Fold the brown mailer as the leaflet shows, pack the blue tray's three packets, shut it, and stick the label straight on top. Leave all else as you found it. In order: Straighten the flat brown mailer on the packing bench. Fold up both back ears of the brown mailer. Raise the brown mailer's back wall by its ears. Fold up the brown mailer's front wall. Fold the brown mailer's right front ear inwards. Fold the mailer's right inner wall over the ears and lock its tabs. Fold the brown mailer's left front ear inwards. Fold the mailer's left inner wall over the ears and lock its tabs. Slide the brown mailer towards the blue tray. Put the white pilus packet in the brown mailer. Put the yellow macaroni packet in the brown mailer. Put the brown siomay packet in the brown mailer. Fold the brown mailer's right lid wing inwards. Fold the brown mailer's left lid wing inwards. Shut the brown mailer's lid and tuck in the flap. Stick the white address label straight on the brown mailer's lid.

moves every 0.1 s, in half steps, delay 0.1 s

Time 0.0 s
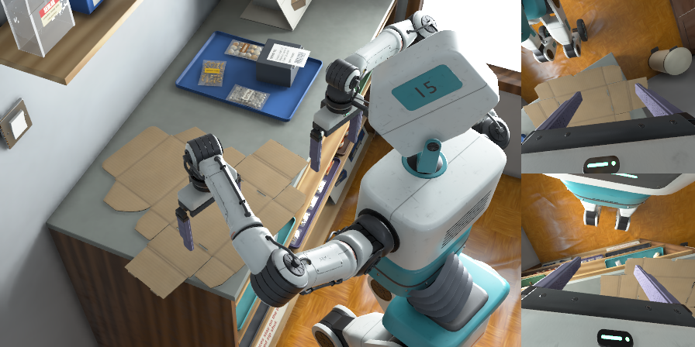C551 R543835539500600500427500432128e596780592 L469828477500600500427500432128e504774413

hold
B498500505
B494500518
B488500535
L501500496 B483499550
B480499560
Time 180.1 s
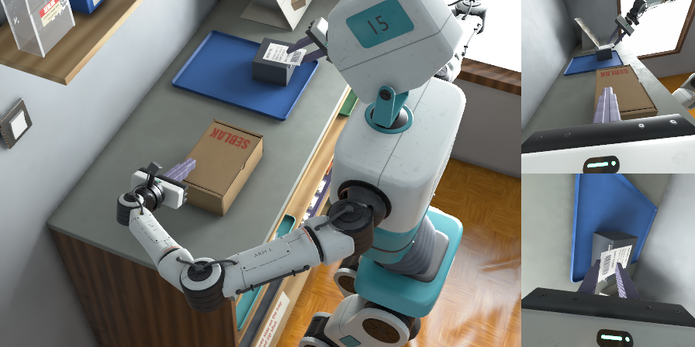C551 R522847648440570539433430523036e637792622 L453837535543538582589500454000e469795422

hold
hold
hold
R501500502500500500464
hold
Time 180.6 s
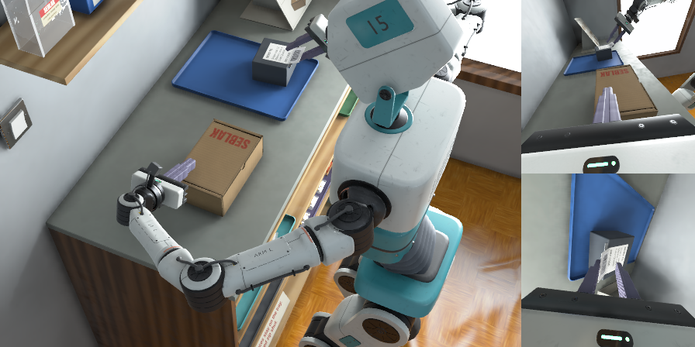C551 R522844648440570539433430523036e637791622 L453837535543538582589500454000e469795422

R500500500
hold
hold
hold
hold
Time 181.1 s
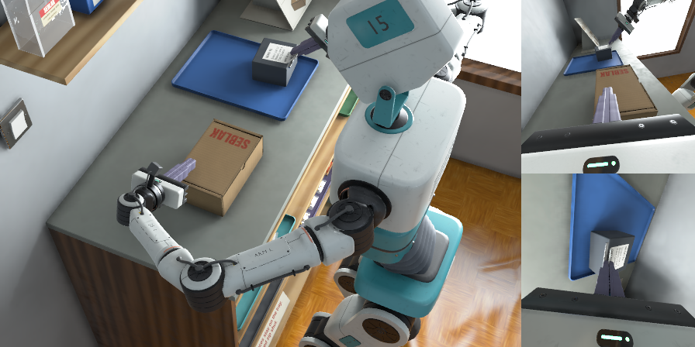C551 R522844649440570539433430523000e637791622 L453837535543538582589500454000e469795422

hold
R498478501
R497456499
R497442495
R496432489
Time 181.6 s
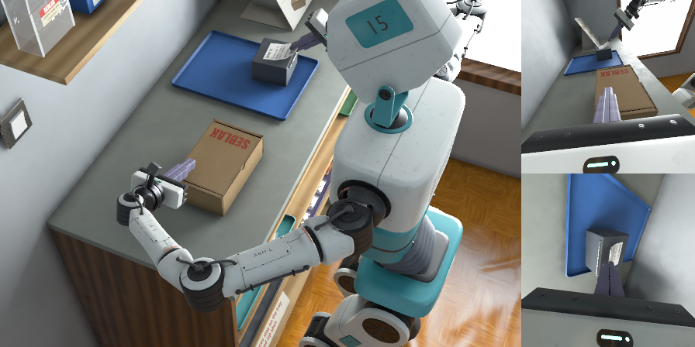C551 R521838648440570539433430523000e637791622 L453837535543538582589500454000e469795422

R488422475
R475418457
R460442435498502497500
R450476418496504493500
R442494409498504492500e395432531
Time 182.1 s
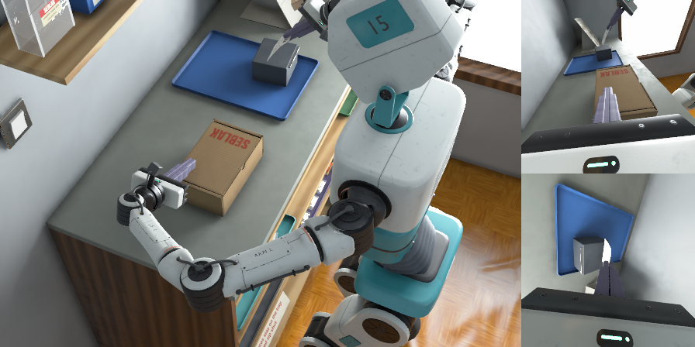C551 R515820636442571539432431525000e629786627 L453837535543538582589500454000e469795422

R441500407498502492500
R442500409499502494500
R443504406496504493500
R441504407496504493500
R441502407496502493500e376448471
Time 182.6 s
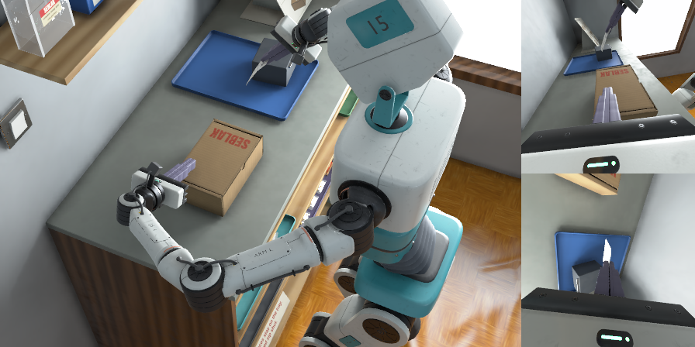C551 R499820611449576539428437529000e596768631 L453837535543538582589500454000e469795422

R443502406496502493500e383452459
R444502408497504495500
R443502406497502495500
R441502407496502493500
R441500407496502493500
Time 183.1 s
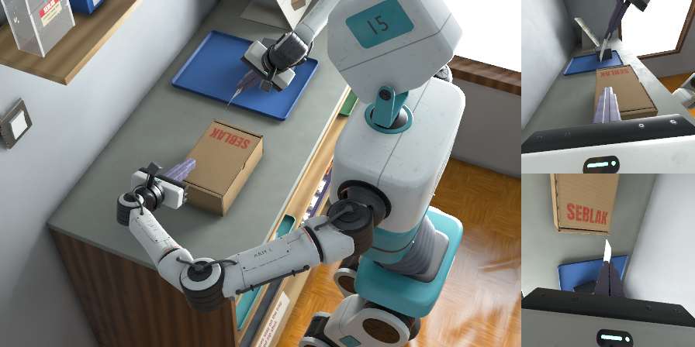C551 R484821588454580539426442533000e563757619 L453837535543538582589500454000e469795422

R444502408496502493500
R444502408497502495500e423492416
R445502410497504495500
R453500423497502495500
R464500442498500497500
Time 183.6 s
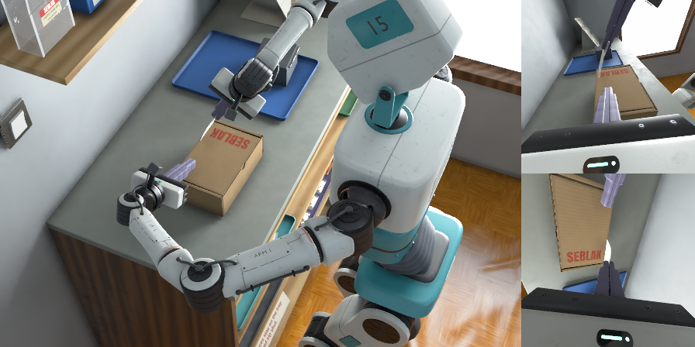C551 R467821560463585538423449538000e539755596 L453837535543538582589500454000e469795422

R480500470
R493500492498500501500
R500500500
hold
R500502500
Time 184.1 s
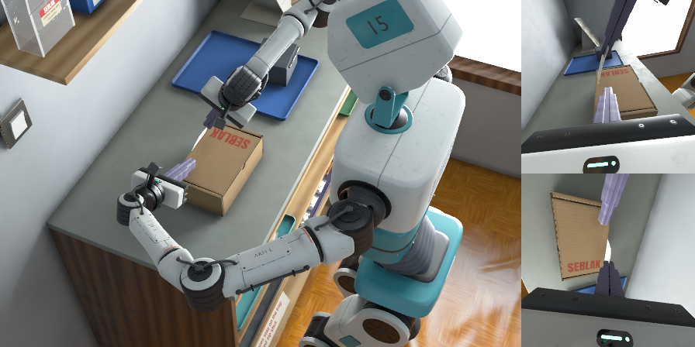C551 R464821554464586537422450539000e534756589 L453837535543538582589500454000e469795422

R501516502
R504532500
R515538494
R527538487
R532536484
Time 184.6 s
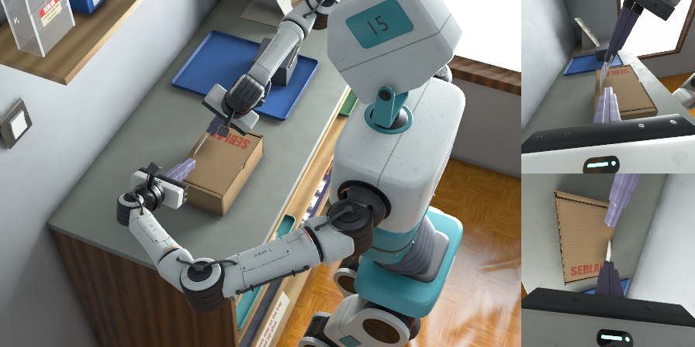C551 R466828553464585537422450538000e533758589 L453837535543538582589500454000e469795422

R531538486
R527542487
R523544489 L502500503
R518542492 L507504517
R513538495 L516508535500498500500
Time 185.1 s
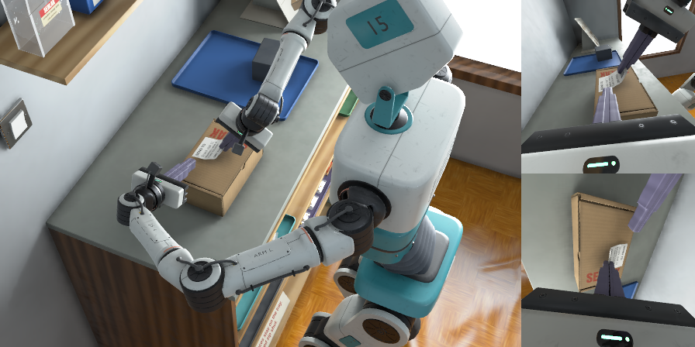C551 R473838550463585537422450538000e532762590 L453837536543538582589500454000e469795422

R505522497 L528514555
L535516568500498500500
L530516563500498500500
L523518547
L512524525500498500500
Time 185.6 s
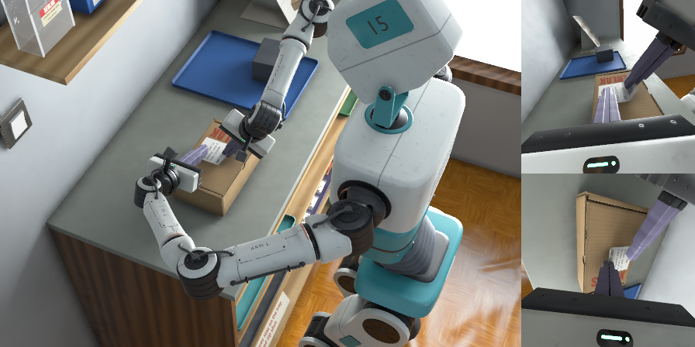C551 R475843549463585537422450538000e531764589 L460840550542537583589500455000e467798430

L505526509
L498516501
L499510498
hold
hold
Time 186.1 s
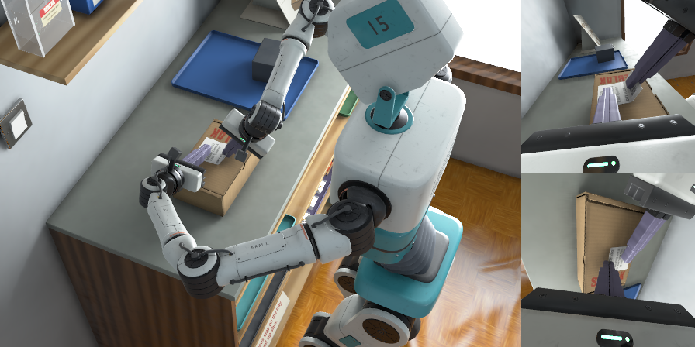C551 R475843549463585537422450538000e531764589 L462844554541537583590500456000e467801432

R500500500500500500522
hold
hold
hold
hold
hold
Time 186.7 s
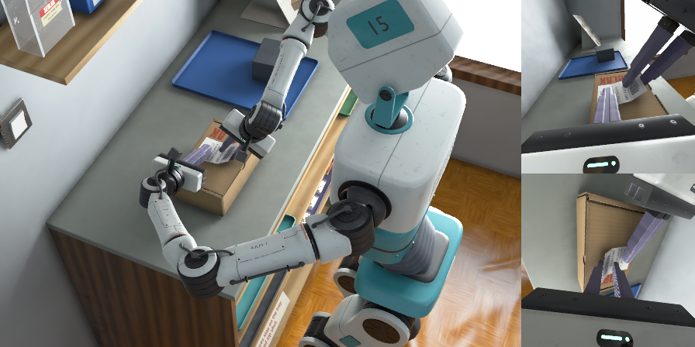C551 R475843549463585537422450538022e531764589 L462844554541536584590500456000e467801432

R500500500
R509498495
R521490492
R536468490
R548446495500500500505
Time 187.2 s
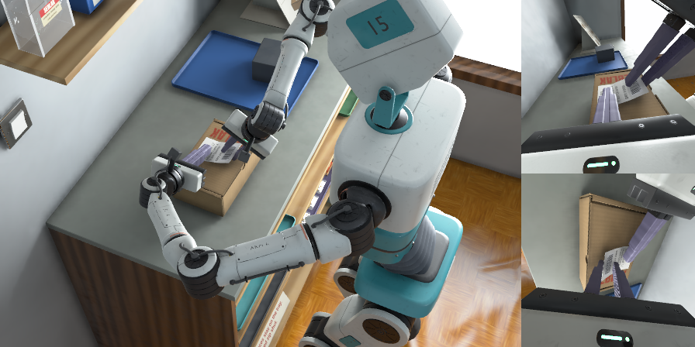C551 R476842548463585537422450538022e531764589 L462844554541536584590500456000e467801432

R553434508
R556430528502502499521 L503510498498500501530
R556436548 L509510495e500490496
R555446565499500498517 L517510490496500500540e502490487
R554452573499500498500 L521510488496500500540e503494485
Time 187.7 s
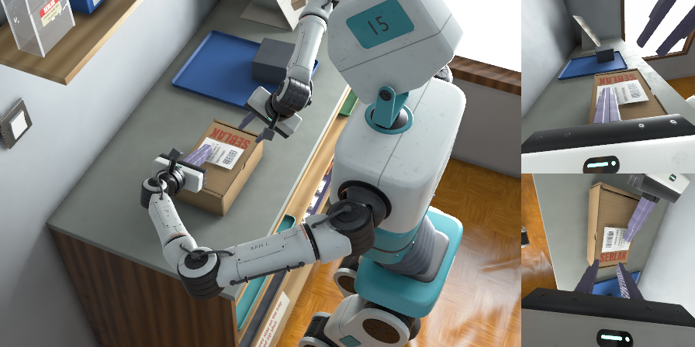C551 R490826551463585537423449538043e541753598 L462844554541536584590500456000e467800432

R551454572501502497510 L522510487497500499540
R542460559 L520510486498500501540
R531472545e554490533 L516510488498500501540
R517486525502500499500 L509510492497502499521
R505496509 L504510495
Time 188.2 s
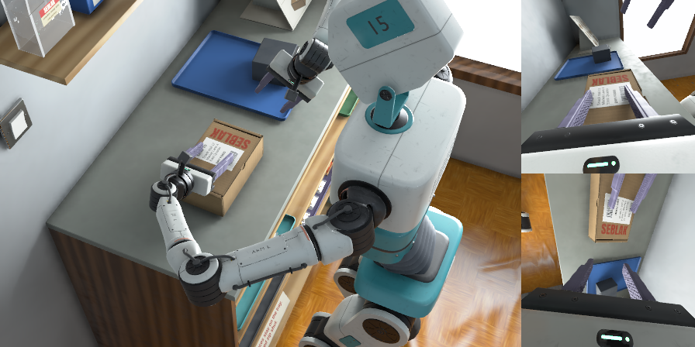C551 R503814568463585537423450539070e560750613 L467844551540536584590501456077e468799427

hold
hold
hold
L499490494
L496472486
